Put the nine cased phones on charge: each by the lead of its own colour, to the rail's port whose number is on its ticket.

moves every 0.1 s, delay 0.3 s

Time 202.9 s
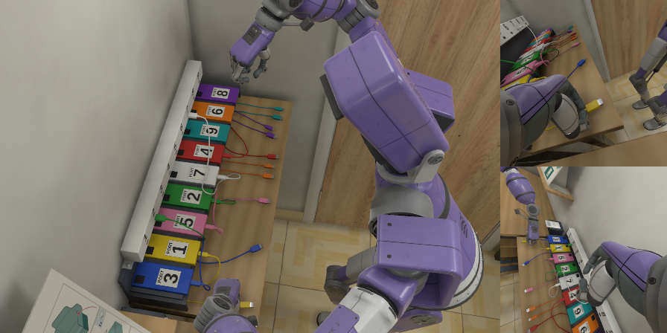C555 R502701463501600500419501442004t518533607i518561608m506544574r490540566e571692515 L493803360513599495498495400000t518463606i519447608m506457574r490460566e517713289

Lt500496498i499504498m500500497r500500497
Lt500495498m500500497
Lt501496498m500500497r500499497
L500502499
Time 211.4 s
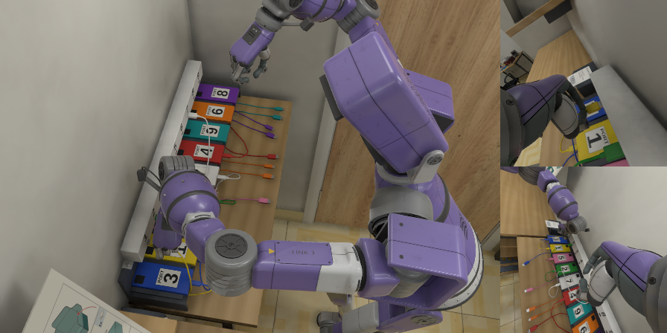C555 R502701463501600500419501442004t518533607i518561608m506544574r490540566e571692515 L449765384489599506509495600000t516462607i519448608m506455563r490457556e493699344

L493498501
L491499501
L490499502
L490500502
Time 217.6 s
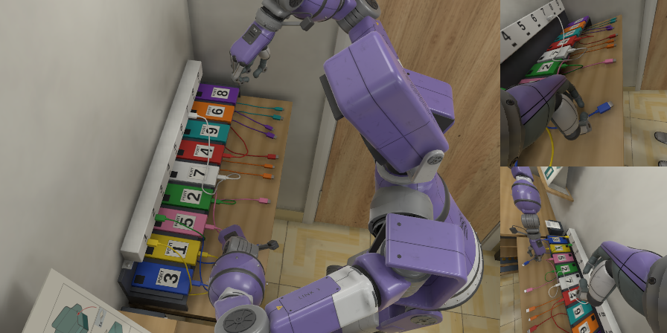C555 R502701463501600500419501442004t518533607i518561608m506544575r490540566e571692515 L496796396516599501542494409004t518467607i518439608m507456574r490460566e500705311

L501500500
L502502501
L506505502500500501500
L509507503
L510508504
L508508503500500501500
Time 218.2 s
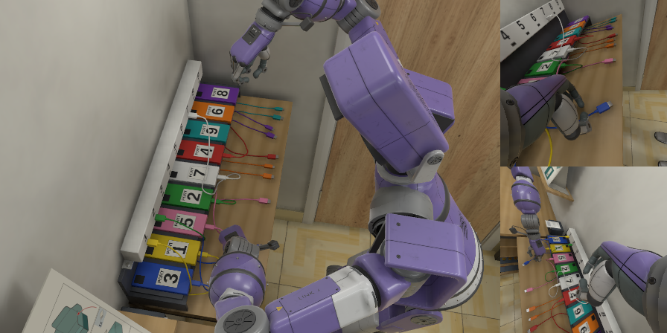C555 R502701463501600500419501442004t518533607i518561608m506544575r490540566e571692515 L497797396516599501542494409004t518467607i518439608m507456574r490460566e500706311

L505509502
L502510501
L501507500
L500504500
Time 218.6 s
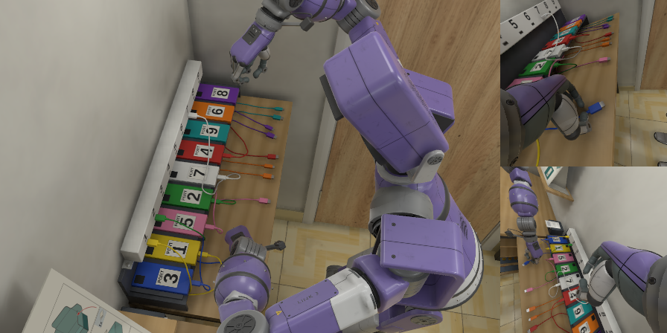C555 R502701463501600500418501442004t518533607i518561608m506544575r490540566e571692515 L500800397515599501542495409004t518467607i518439608m507456574r490460566e501712311

hold
hold
hold
Lt500496500i500505500
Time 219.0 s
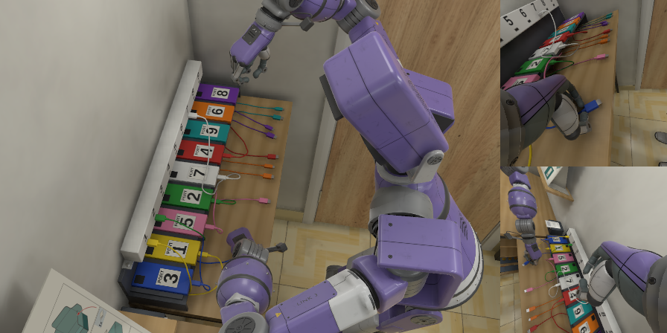C555 R502701463501600500418501442004t518533607i518561608m506544575r490540566e571692515 L501803398514599501542495409004t518467607i518439608m507456574r490460566e501715311

hold
Lt500496500i501505500
Li501505500
L500501500i501505500
Lt500498500
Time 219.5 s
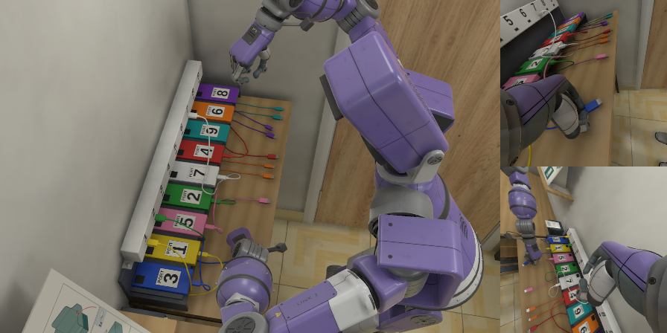C555 R502701463501600500419501442004t518533607i518561608m506544575r490540566e571692515 L501803398514599501542495409000t518464607i518443608m507456574r490460566e501715311

L501502500t500500499i500502499
Lt500496497i500505497m500500498r500500498
Lm500500497r500500497
L500501499m500500497
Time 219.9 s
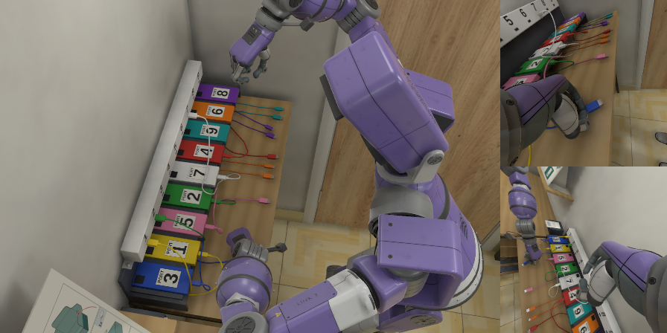C555 R502701463501600500419501442004t518533607i518561608m506544575r490540566e571692515 L501803398514599501542495409000t518463607i519447608m507456574r490460566e501715311

Lm500500497r500500497
Lm500500497r500499498
L500502500m500500497r500499498
hold
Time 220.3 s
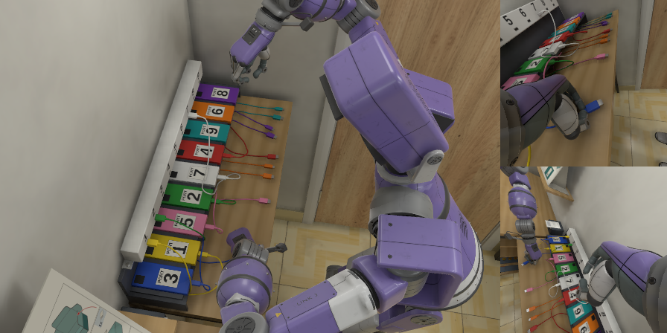C555 R502701463501600500419501442004t518533607i518561608m506544574r490540566e571692515 L501803398514599501542495409000t518463606i519448607m507456571r490460563e501715311

hold
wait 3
L500500500
L501499499m500500501
L501495500r500500501
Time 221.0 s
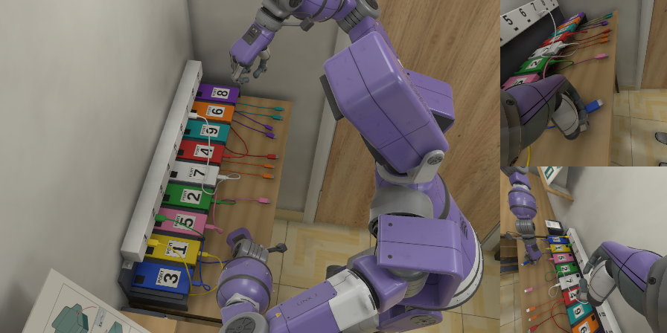C555 R502701463501600500419501442004t518533607i518561608m506544574r490540566e571692515 L501803398514599501542495409000t518463606i519448607m507456568r490459561e501715311

L500490500
L497483501500497500500
L494477502500494500500
L489471504500488500500
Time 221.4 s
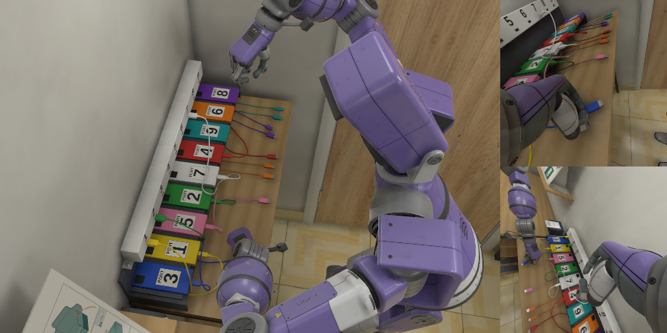C555 R502701463501600500418501442004t518533607i518561608m506544575r490540566e571692515 L501802398514599501542495409000t517463606i519448607m507456569r490459561e501715311

L484466505500482500500
L480462507500478500500e499487500
L476460509500475500500e496484506
L476460509500473500500e494484510
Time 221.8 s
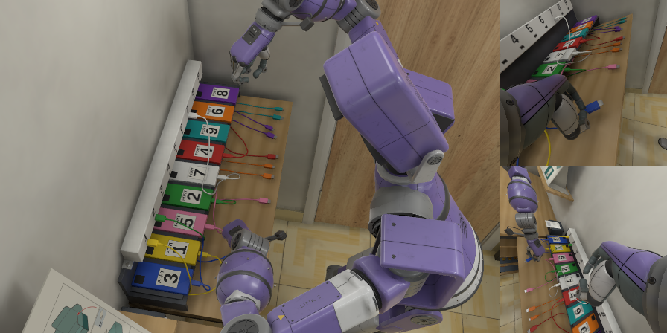C555 R502701463501600500419501442004t518533607i518561608m506544574r490540566e571692515 L497789399514599503557495418000t517463606i519448607m507456569r490459562e502710308

L477462509500472500500e492485514
L482467508500471501500e492488518
L488475507500471501500t501495498i501505498e491491522
L495485506500471501500e490495525
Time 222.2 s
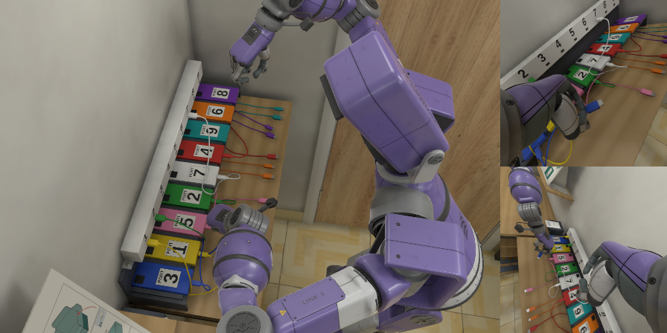C555 R502701463501600500419501442004t518533607i518561608m506544575r490540566e571692515 L488774403512599508581495442000t517463606i519448607m507456569r490459562e500704311

L500494506500470500500t501493497i501506497m500500499r500500499e490500530
L501496507500470501500t501492496i501507496e491502533
L500499507500469501500r500500498e491504534
L496502507500469500500t501491496i502508495m500500499e493506536
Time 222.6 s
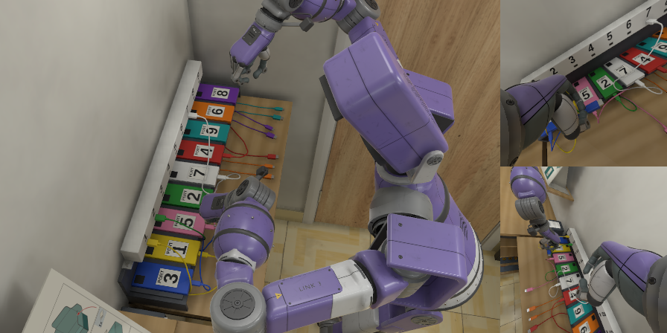C555 R502701463501600500418501442004t518533607i518561608m506544574r490540566e571692515 L483764406506599513599496488000t518463606i519449608m507456569r490459562e496701323

L491501507499469500500
L488500508499469500500t501490495i502509494m500500498r500499499
L488502508500470500500e499506535
L487502509500469501500t501489494i502511493r500499499e500497535
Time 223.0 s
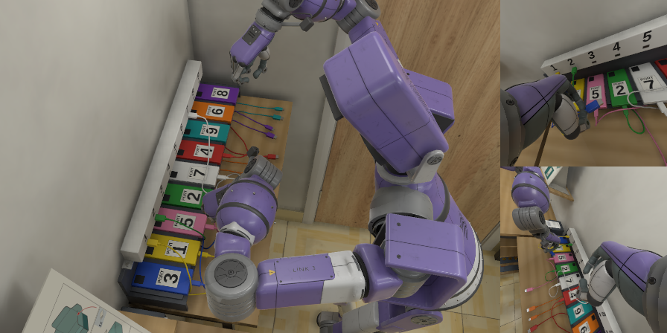C555 R502701463501600500418501442004t518533607i518561608m506544574r490540566e571692515 L482764409500599515596496528000t518463606i519448608m507456568r490459560e493702334

L486503509499469501500t501488494m500500499r500500499e501497535
L486503509499470501500t501487493i502512492m500499498r500500498e503506532
L486503508500470500500e505514529
L485503508500471500500t502486492i502513491
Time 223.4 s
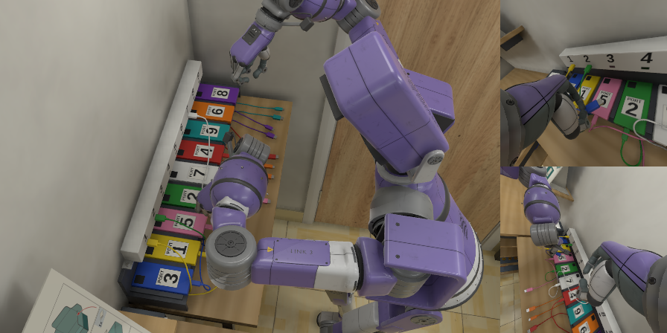C555 R502701463501600500419501442004t518533607i518561608m506544574r490540566e571692515 L476765412493599512573497568000t518462606i520448608m507456566r490458559e493704349

L484504507500474501500
L482504507500478501500t502485491i503514490m500500499r500499499
L481504506500481500500
L481503504500486500500
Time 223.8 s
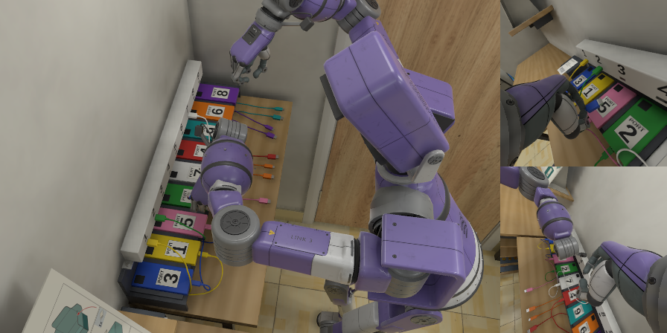C555 R502701463501600500418501442004t518533607i518561608m506544574r490540566e571692515 L469766416488599507532497595000t517462607i519448608m507455564r490458557e496709365

L483502502500490501500
L488502501500494501500
L493501501500497501500
Lt502487492i503512491m500500499r500500499
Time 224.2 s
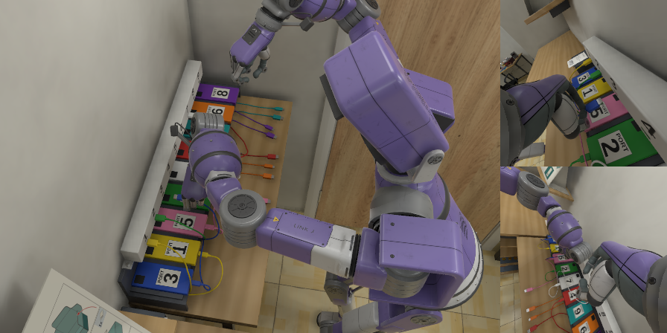C555 R502701463501600500418501442004t518533607i518561608m506544574r490540566e571692515 L461768418487599504510497599000t517462607i519448608m507455563r490457556e499711375

L499500501t501491495i502509494
L499500500500500500500t501493496i502507495
hold
L500500500
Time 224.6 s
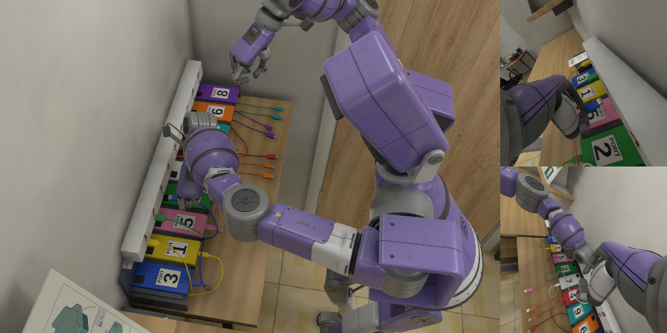C555 R502701463501600500419501442004t518533607i518561608m506544574r490540566e571692515 L459768418486599503507498600000t517462607i519448608m507455563r490457556e500711376

Li498507496
hold
hold
hold
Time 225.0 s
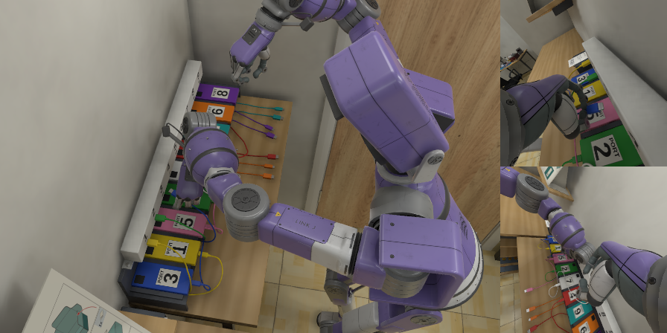C555 R502701463501600500419501442004t518533607i518561608m506544574r490540566e571692515 L459768418487599503507498600000t517462607i524449608m507455562r490457555e500711377

hold
L500501500500499501500
L500501499501497501500
L499503498501495502500
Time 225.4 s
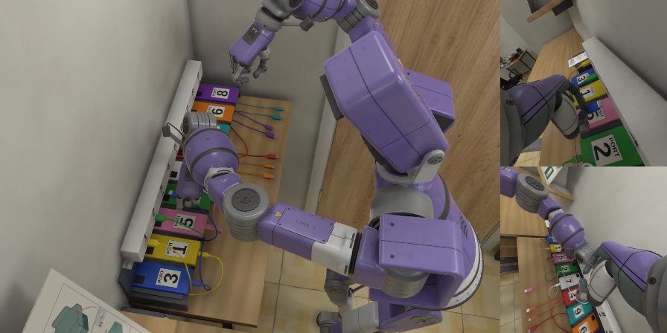C555 R502701463501600500418501442004t518533607i518561608m506544574r490540566e571692515 L459768418487599503507498600000t516462607i521449608m507455562r490457555e500711377

L498504497502493503500
L497504497502493503500
L496502497501494503500
L496501499
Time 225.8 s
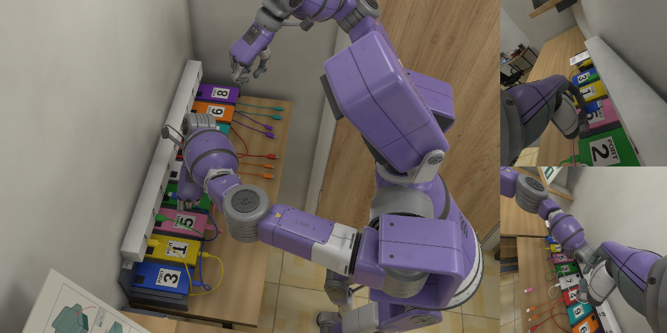C555 R502701463501600500418501442004t518533607i518561608m506544574r490540566e571692515 L458769418484599504502497600000t516462607i521449608m507455562r490457555e500711377

L496500501
hold
L499500500
hold
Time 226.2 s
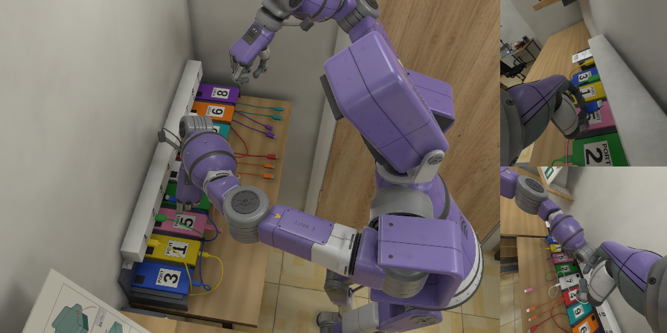C555 R502701463501600500418501442004t518533607i518561608m506544574r490540566e571692515 L457770417481598504495495600000t516462607i521449608m507455562r490457555e500712377

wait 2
L500500501500499500500
L500500502499499500500
L499500503498500500500
L499500503498500500500
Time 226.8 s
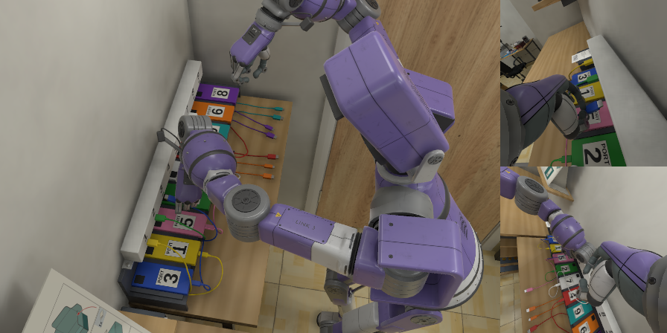C555 R502701463501600500419501442004t518533607i518561608m506544574r490540566e571692515 L456770417480598504495495600000t516462607i521449608m507455562r490457555e501712377

L498500503
L497500502499500500500
L497500501
L497500501
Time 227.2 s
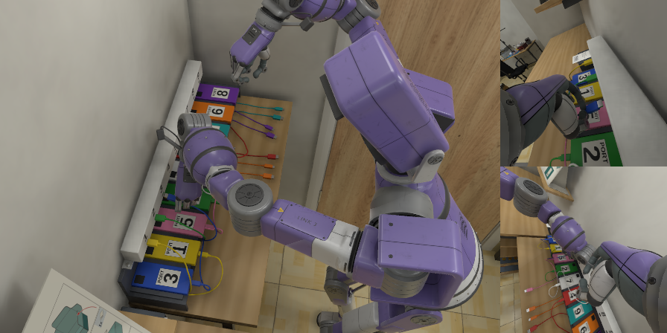C555 R502701463501600500418501442004t518533607i518561608m506544574r490540566e571692515 L456770418481598502494497600000t516462607i521449608m507455562r490457555e503712381

hold
L499500499
hold
L499500500
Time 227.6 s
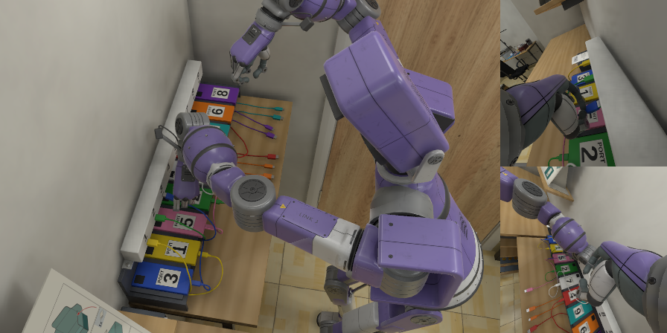C555 R502701463501600500419501442004t518533607i518561608m506544574r490540566e571692515 L455770419481598501494498600000t516462607i521449608m507455562r490457555e504712383

L499498501
L499496501
L500495500t502492496i500508495
L500494500t502491495i500509494
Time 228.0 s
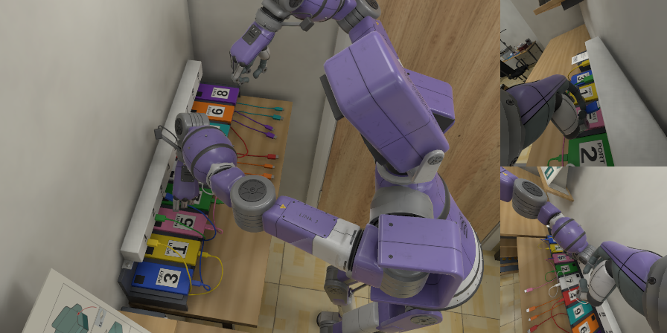C555 R502701463501600500419501442004t518533607i518561608m506544574r490540566e571692515 L454770418481598501494498600000t516462607i521449608m507455562r490457555e504712383

L499494499500501500500t503489494i501510493
L500495500t503490495i502509494
L500495500t503489494i502510493
L500494500t504487493i503512492
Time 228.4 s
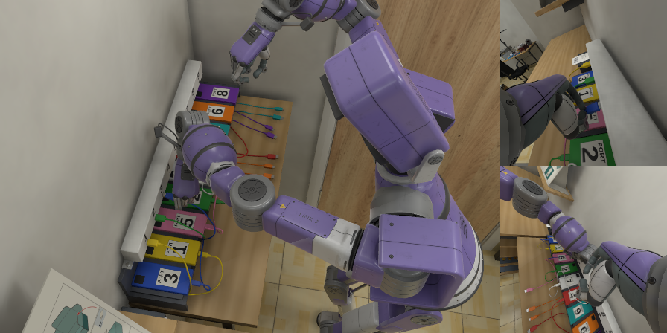C555 R502701463501600500419501442004t518533607i518561608m506544575r490540566e571692515 L455768419481598501495498600000t515462607i519449608m507455562r490457555e503712383

L500495499500501500500t504486492i503513491
Lt504484490i503514490
hold
Lt504486491i503512491
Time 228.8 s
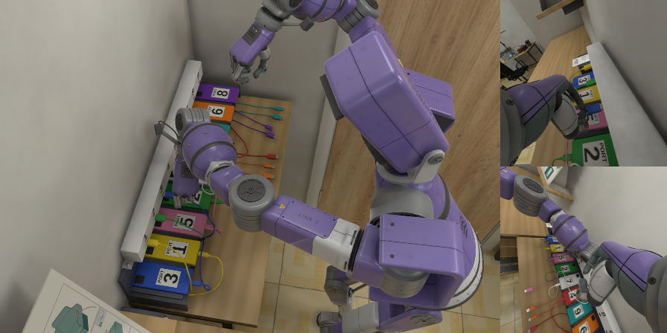C555 R502701463501600500418501442004t518533607i518561608m506544575r490540566e571692515 L455766419481598501496498600000t515462607i519449608m507455562r490457555e503710382

Lt504490494i502509494
L499500501t504492495i502507495
L498500501
L496500501t504491495i502508495
L494500501t504489494i502509494
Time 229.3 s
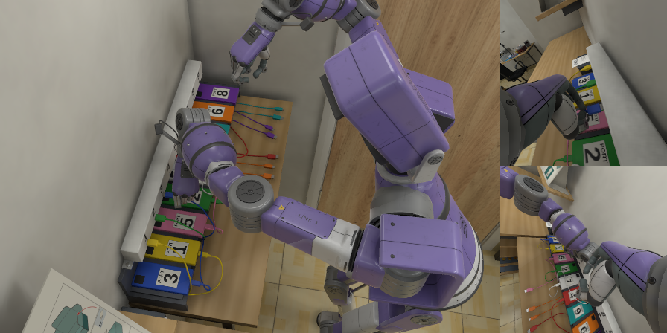C555 R502701463501600500418501442004t518533607i518561608m506544574r490540566e571692515 L455765418481598501496498600000t515462607i519449608m507455562r490457555e502710381

L493500500t504488493i502510493
L492500500t504487492i502512492
L492500500500499500500t505485491i503513491
L492500501t505484491i503514490
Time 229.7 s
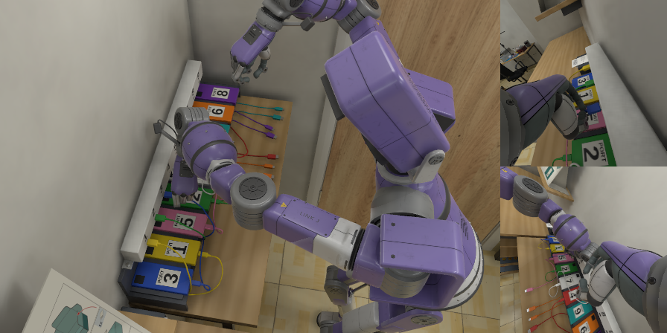C555 R502701463501600500418501442004t518533607i518561608m506544575r490540566e571692515 L454765419481598501496498600000t515462607i519449608m507455562r490457555e503710383

L491500501
L489501501
L487500502
L486500502
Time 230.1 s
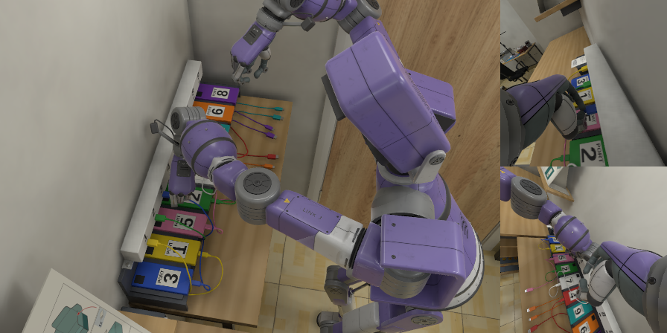C555 R502701462500600500419501442004t518533607i518561608m506544575r490540566e571692515 L453765419482598501496498600000t513461607i519448609m507455562r490457555e505710386

L497502501500500500500
hold
hold
hold
